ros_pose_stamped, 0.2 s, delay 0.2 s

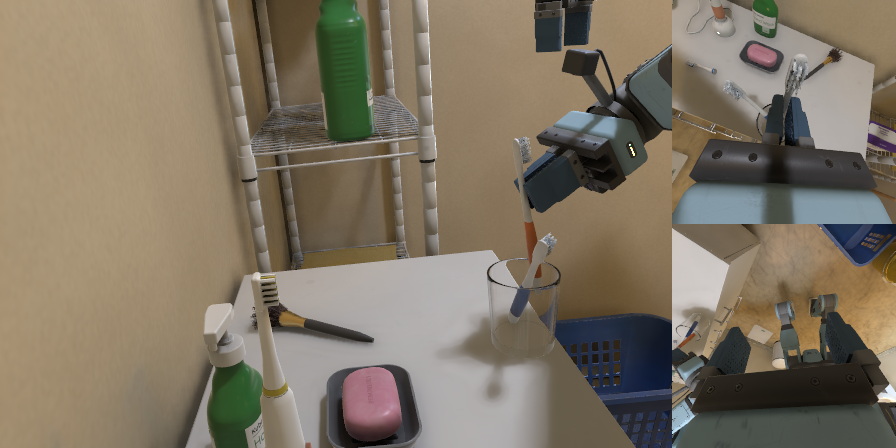R 578 98 315, 0 0 -100, 0 -100 0, 94. L 441 476 187, 44 76 -48, 87 -50 0, 7. Camera 188 1018 378, 68 -65 -34, -71 -69 -11
right_pose: {position: {x: 0.5775, y: 0.0976, z: 0.3148}, orientation: {x: -1.000, y: 0.000, z: 0.000, w: 0.000}}
right_gripper: {position: 0.0940}
left_pose: {position: {x: 0.4414, y: 0.4761, z: 0.1873}, orientation: {x: -0.746, y: -0.429, z: -0.440, w: 0.255}}
left_gripper: {position: 0.0070}

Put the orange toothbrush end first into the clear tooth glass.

right_pose: {position: {x: 0.5775, y: 0.0977, z: 0.3148}, orientation: {x: -1.000, y: 0.000, z: 0.000, w: 0.000}}
left_pose: {position: {x: 0.4405, y: 0.4757, z: 0.1408}, orientation: {x: -0.747, y: -0.429, z: -0.440, w: 0.254}}
left_gripper: {position: 0.0000}
